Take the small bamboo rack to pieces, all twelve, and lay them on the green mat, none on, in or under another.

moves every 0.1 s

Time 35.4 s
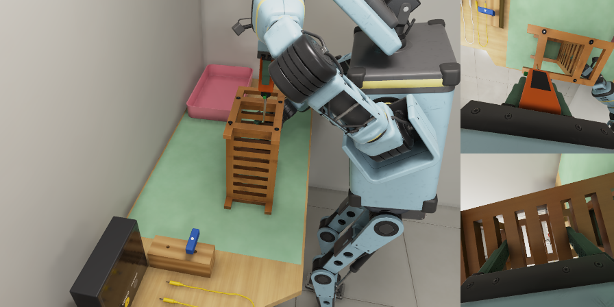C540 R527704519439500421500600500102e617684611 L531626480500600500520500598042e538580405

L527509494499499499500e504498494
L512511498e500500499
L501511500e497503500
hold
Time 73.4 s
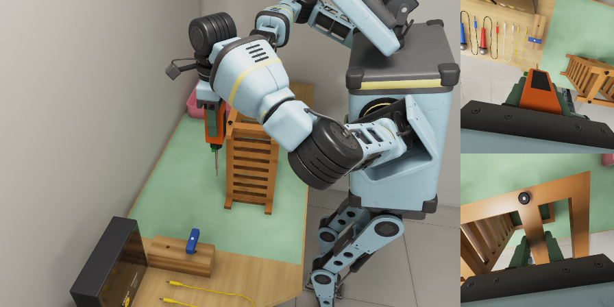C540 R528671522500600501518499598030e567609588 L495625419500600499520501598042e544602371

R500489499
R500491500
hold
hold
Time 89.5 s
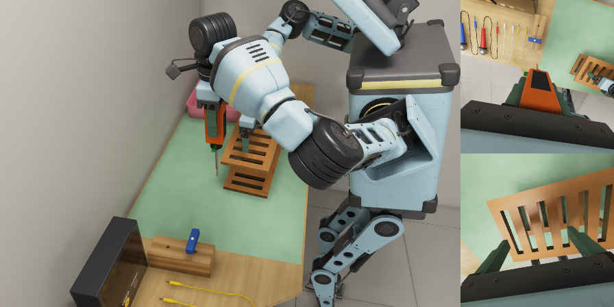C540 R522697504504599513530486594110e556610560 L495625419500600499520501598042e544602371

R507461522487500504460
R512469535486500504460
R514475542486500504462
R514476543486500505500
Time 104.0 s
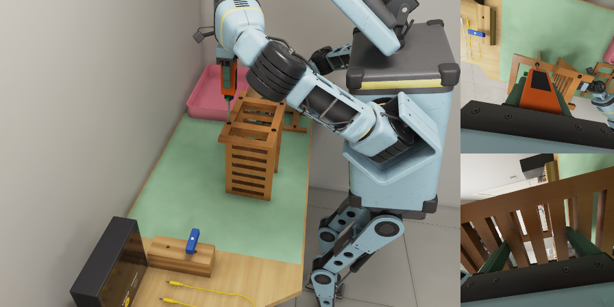C540 R530708525474500403500600500102e604675613 L501636493500600500520500598042e527590421

hold
hold
hold
L501506499
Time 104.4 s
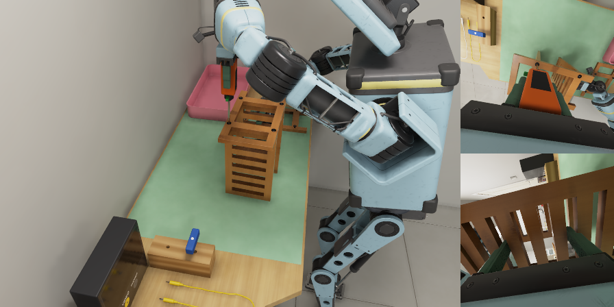C540 R530708525474501403500600501102e604675613 L501635492500600500520500598042e527590421

L501506500
L500506500
L500506500
hold
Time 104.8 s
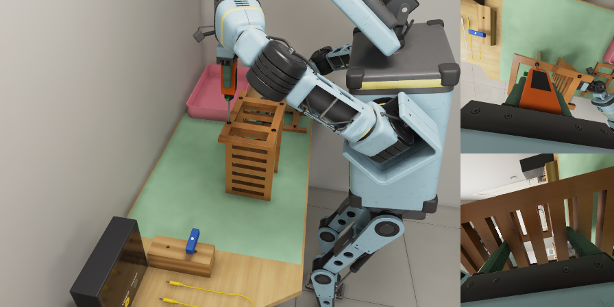C540 R530708525474500403500600500102e604675613 L502635493500600500520500598042e527590421

L500505499
hold
hold
hold
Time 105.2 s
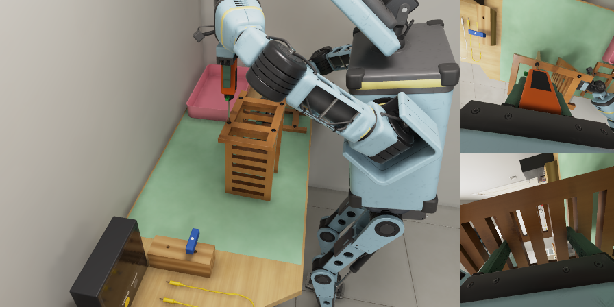C540 R530708525474500403500600501102e604675613 L501635492500600500520500598042e527590421

hold
L500506500
hold
L500506500
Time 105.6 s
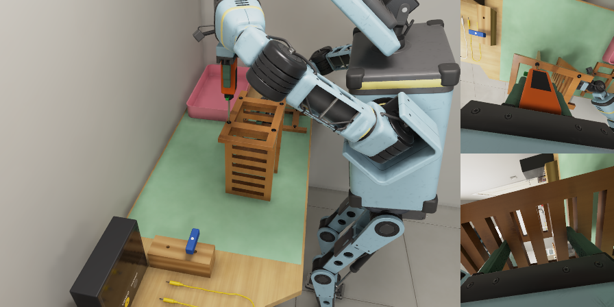C540 R530708525474500403500600500102e604675613 L501635493500600500520500598042e527589421

hold
hold
L500506500
hold
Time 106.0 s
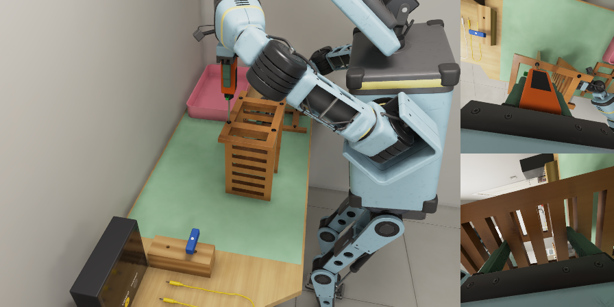C540 R530708525474500403500600500102e604675613 L501635493500600500520501598042e527589421

hold
L500506499
hold
hold
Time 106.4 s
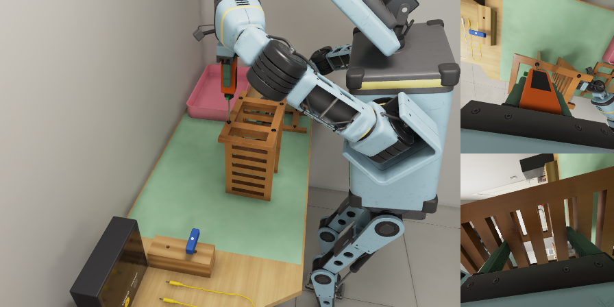C540 R530708525474500403500600501102e604675613 L502634492500600500520500598042e527589421

L500506500
hold
hold
hold
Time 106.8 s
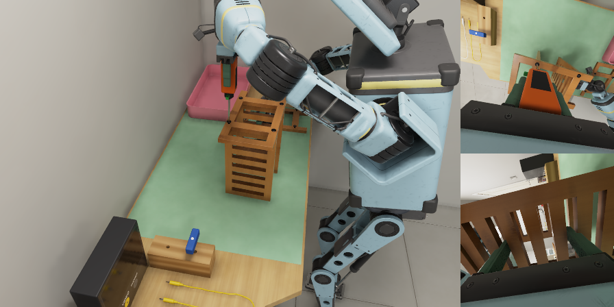C540 R530708525474500403500600500102e604675613 L502634493500600500520500598042e527589421

L500506499
hold
L500506500
hold
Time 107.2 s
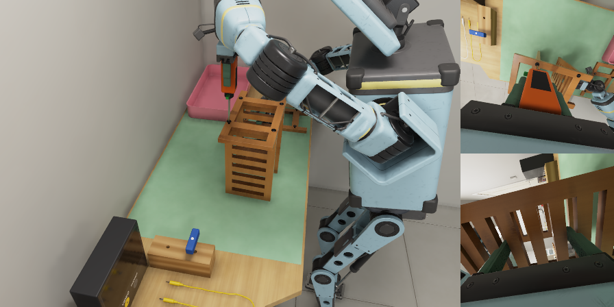C540 R530708525474501403500600501102e604675613 L502634493500600500520500598042e527589421

hold
L500506499
hold
hold
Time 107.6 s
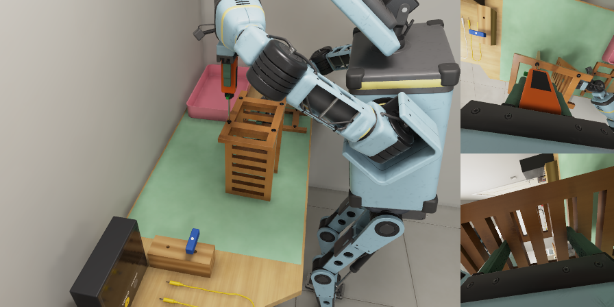C540 R530708525474501403500600501102e604675613 L502634493500600500520500598042e527589421

hold
hold
hold
hold
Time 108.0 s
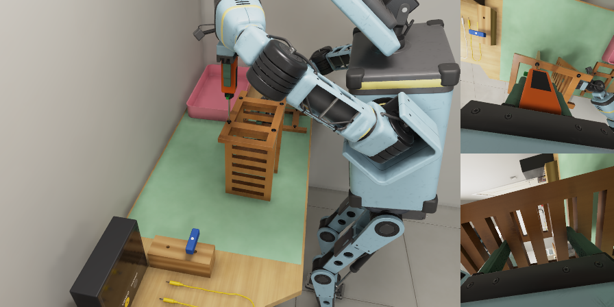C540 R530708525474501403500600501102e604675613 L502634493500600500520500598042e527589421

hold
hold
L501503499
L503500499
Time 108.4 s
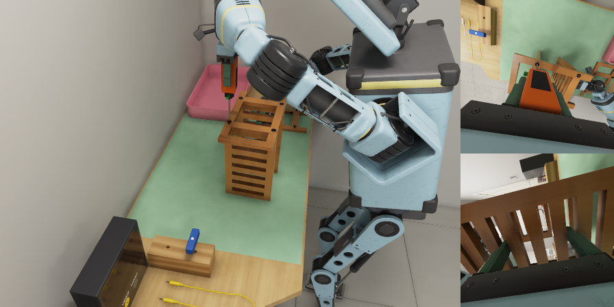C540 R530708525474500403500600500102e604675613 L502634492500600500520500598042e527589421

L503498499
L504494499
L506488499
L511485497
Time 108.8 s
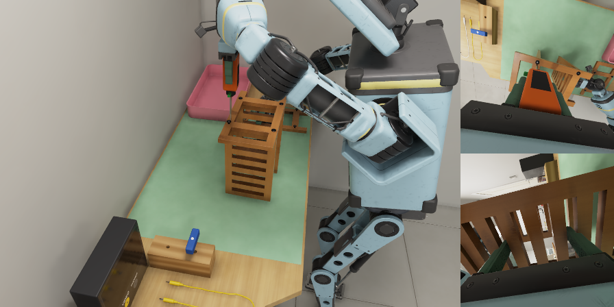C540 R530708525475501403500600501102e604675613 L504631492500600500520500598042e528588421

L526490493
L541497488e510490479
L550500485e512488479
L552500484e512490478
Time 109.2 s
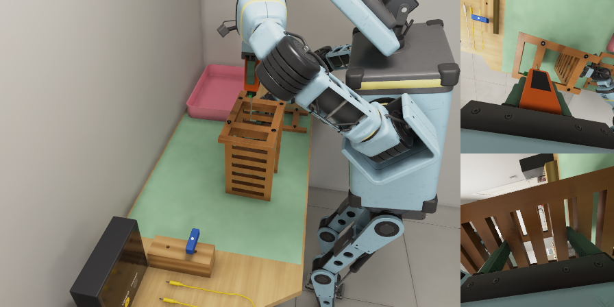C540 R530708525475501403500600501102e604674613 L518629488500600500520500598042e532584414

L549501486e510492484
L542503488499500499500e508494487
L527508493e505496494
L511513497
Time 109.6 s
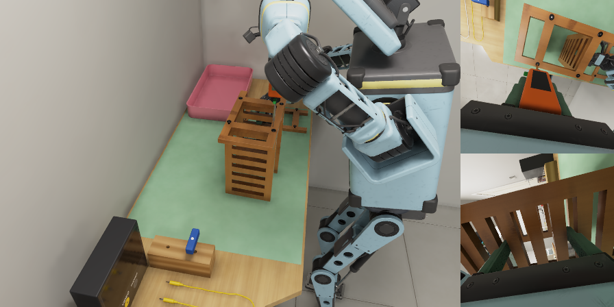C540 R530708525474501403500600501102e604674613 L536632484501600499520501598042e535582408

R500499499 L503509499
hold
hold
hold
L500500500
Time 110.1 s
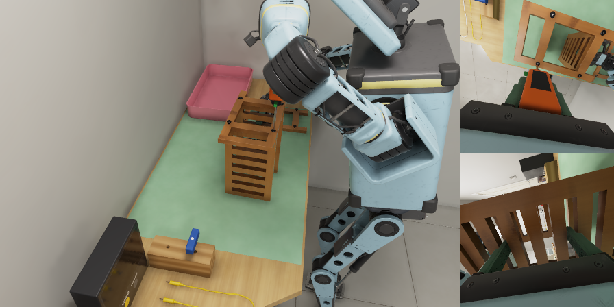C540 R530708524474501403500600501102e604674613 L537634483501600499520501598042e535582408

L500503501
L500505502
L500506501
L500507500
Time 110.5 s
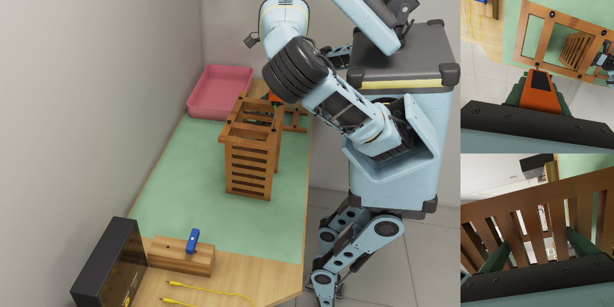C540 R530708524474501403500600501102e604675613 L536635484501600499520501598042e534583408

hold
hold
hold
hold
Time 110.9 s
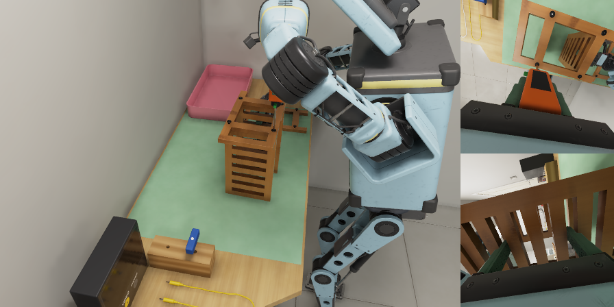C540 R530708524474501403500600501102e604675613 L536635484501600499520501598042e534583408

hold
hold
hold
hold
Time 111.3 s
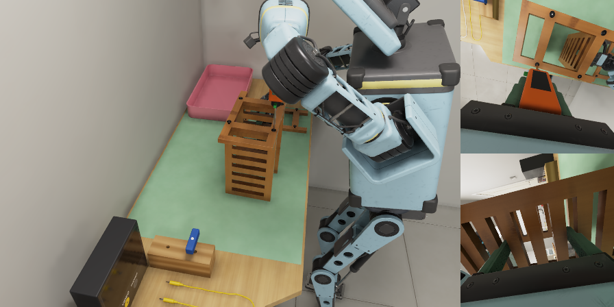C540 R530708524474501403500600501102e604675613 L536635484501600499520501598042e534583408

hold
L500505499
hold
L500505499
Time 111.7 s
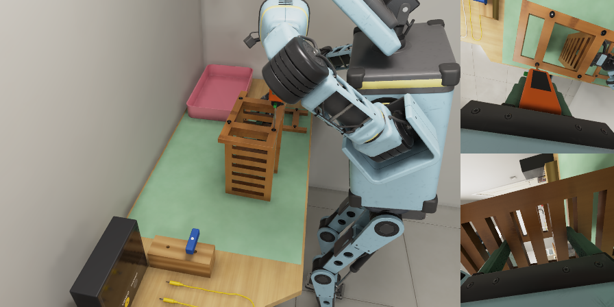C540 R530708524474501403500600501102e604675613 L536635484501600499520501598042e534583408

L500505500
L500505500
hold
L500505499
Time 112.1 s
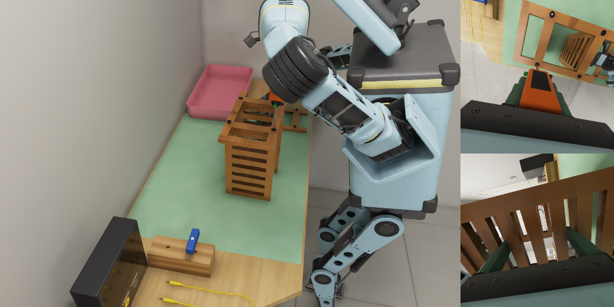C540 R530708524474501403500600501102e604675613 L536635484501600499520501598042e534583408

L500505499
hold
L500505500
hold
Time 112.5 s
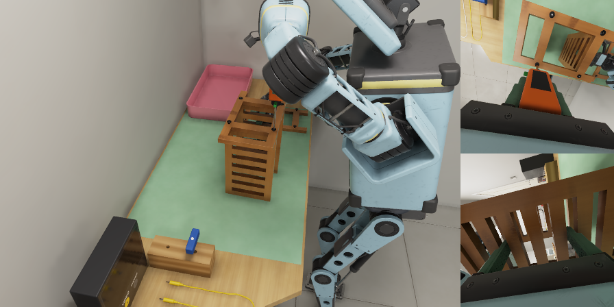C540 R530708524474501403500600501102e604675613 L536635484501600499520501598042e534583408

L500505499
L500505499
hold
L500505500
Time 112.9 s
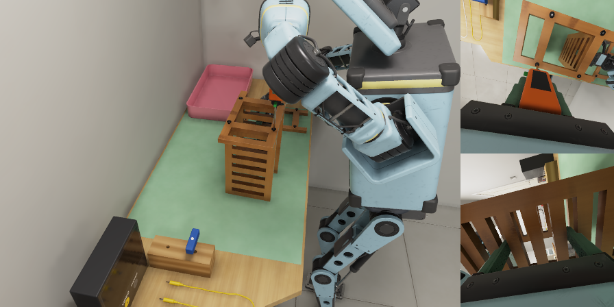C540 R530708524474501403500600501102e604675613 L537634484501600499520501598042e534583408

hold
hold
L500505499
hold
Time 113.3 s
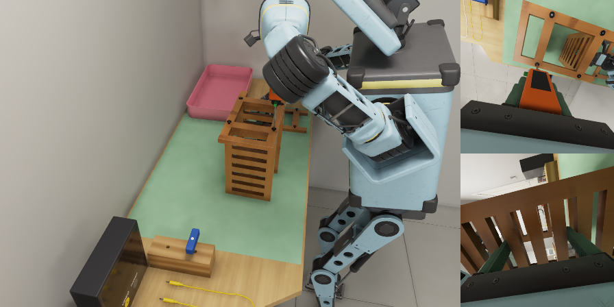C540 R530708524474501403500600501102e604675613 L537634484501600499520501598042e534582408

hold
L500505500
hold
hold
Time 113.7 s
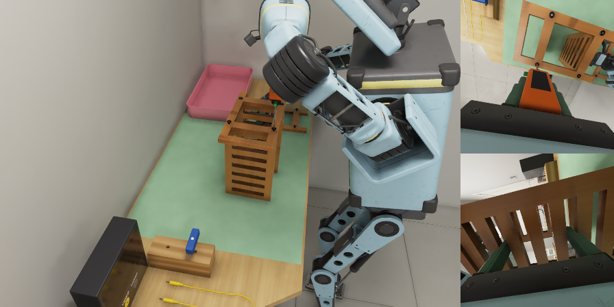C540 R530708524474501403500600501102e604675613 L537634484501600499520501598042e534582409

L499505499
hold
hold
hold
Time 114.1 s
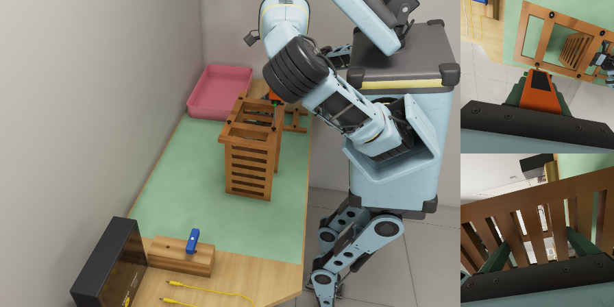C540 R530708524474501403500600501102e604675613 L536634484501600499520501598042e534582408

hold
hold
hold
hold
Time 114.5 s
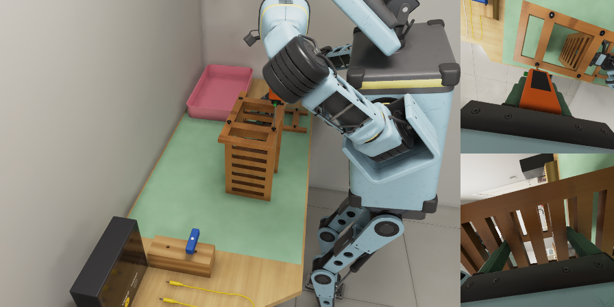C540 R530708524474501403500600501102e604675613 L536634484501600499520501598042e534582408

L500504500
hold
hold
hold
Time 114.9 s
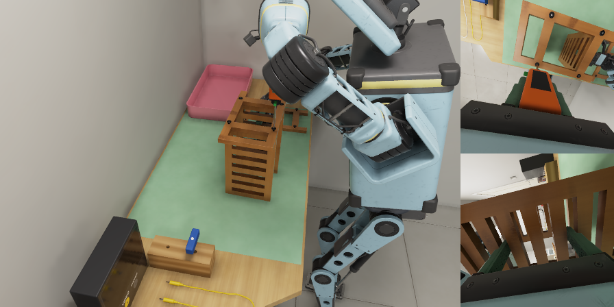C540 R530708524474501403500600501102e604675613 L536634484501600499520501598042e534582408

L498502500
L497499500
L497497500
L498493501
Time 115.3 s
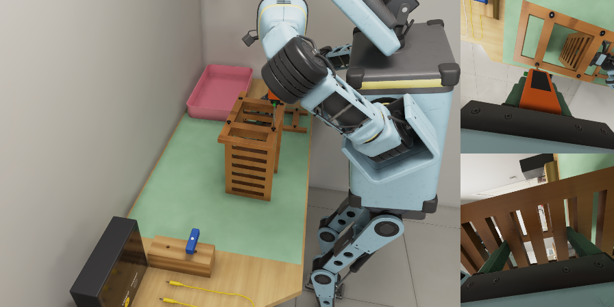C540 R530708524474501403500600501102e604675613 L536634484502600499520501598042e534583409

L499488502
L501486506
L506490520
L511497535e502490535
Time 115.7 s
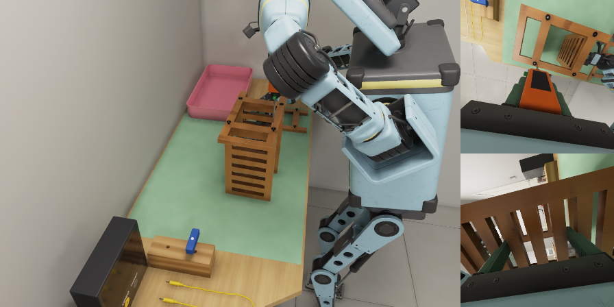C540 R530708524474501403500600501102e604674613 L536629488501600499520501598042e535581413

L514500545e504490544
L515500547501499501500e505492544
L515502547e505496545
L515499545e509496545
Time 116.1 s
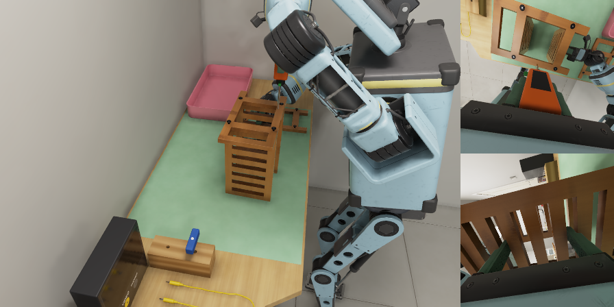C540 R530708525474501403500600501102e604674613 L542629508500600500519500598042e537577432

L513503541e507501540
L511505535e506503533
L506507520e504502519
L502512507
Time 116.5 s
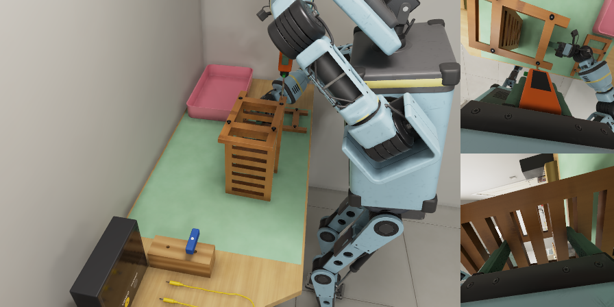C540 R530708525474501403500600501102e604674613 L547631523500600500519500598042e540578446

L500508500
hold
L501499499
hold
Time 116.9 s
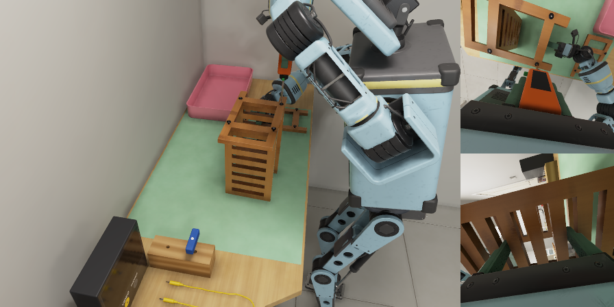C540 R530708524474501403500600501102e604675613 L546633523500600500519500598042e539579447

hold
L500502499
L501505498
L501506498
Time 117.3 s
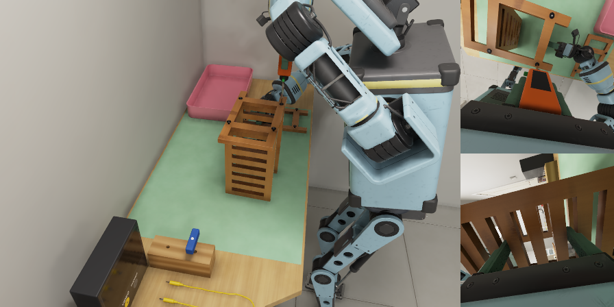C540 R530708524474501403500600501102e604675613 L547634522500600500519500598042e538579446

L501506499
L500507500
hold
hold
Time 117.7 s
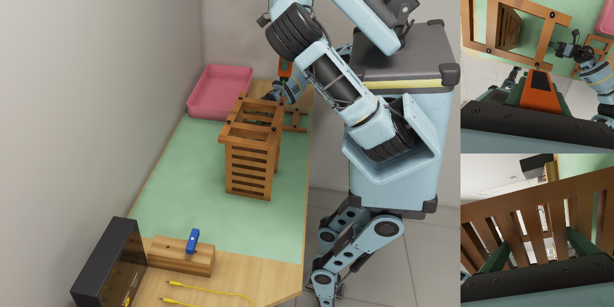C540 R530708524474501403500600501102e604675613 L547635522500600500519500598042e538579446

hold
hold
hold
hold
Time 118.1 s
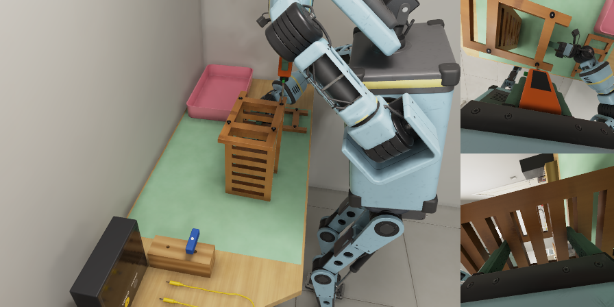C540 R530708524474501403500600501102e604675613 L547635522500600500519500598042e538579446

hold
hold
hold
hold
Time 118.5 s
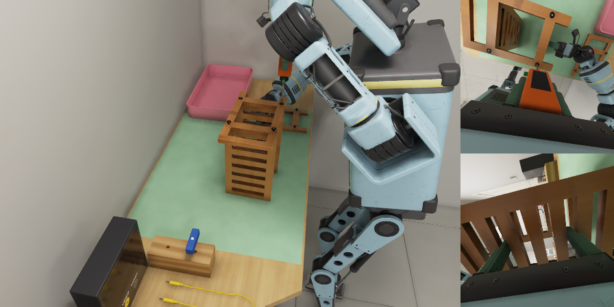C540 R530708524474501403500600500102e604675613 L547635522500600500519500598042e538579446

hold
hold
L501505500
hold
